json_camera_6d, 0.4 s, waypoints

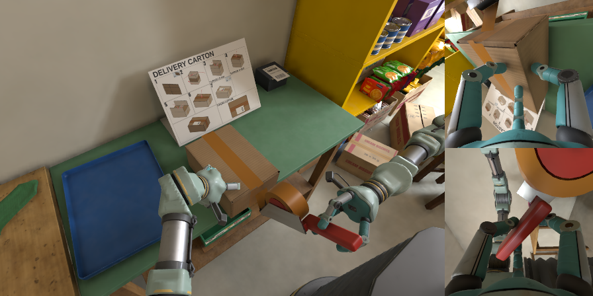R 229 179 530, -85 41 -32, 29 88 37, 46, tips 0 -8 146, 26 26 145, -43 22 146. L 1 112 699, 37 11 92, -46 89 8, 49, tips 0 32 147, 28 -16 146, -28 -17 146. Base. Camera 733, -2 -63 -78
{"right": {"position": [0.229, 0.179, 0.530], "rotation": [-0.434, -0.227, 0.872, 0.289, 0.881, 0.374], "gripper": 0.046, "thumb": [0.000, -0.008, 0.146], "index": [0.026, 0.026, 0.145], "middle": [-0.043, 0.022, 0.146]}, "left": {"position": [0.001, 0.112, 0.699], "rotation": [0.806, 0.451, -0.383, -0.458, 0.885, 0.078], "gripper": 0.049, "thumb": [0.000, 0.032, 0.147], "index": [0.028, -0.016, 0.146], "middle": [-0.028, -0.017, 0.146]}, "base": [0.000, 0.000, 0.000]}

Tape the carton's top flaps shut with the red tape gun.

{"right": {"position": [0.216, 0.186, 0.558], "rotation": [-0.381, -0.152, 0.912, 0.321, 0.904, 0.284], "gripper": 0.031, "thumb": [0.000, 0.005, 0.139], "index": [0.031, 0.008, 0.144], "middle": [-0.040, 0.017, 0.145]}, "left": {"position": [0.001, 0.118, 0.708], "rotation": [0.809, 0.449, -0.379, -0.463, 0.884, 0.059], "gripper": 0.047, "thumb": [0.000, 0.032, 0.147], "index": [0.028, -0.009, 0.146], "middle": [-0.031, -0.012, 0.146]}, "base": [0.000, 0.000, 0.000]}
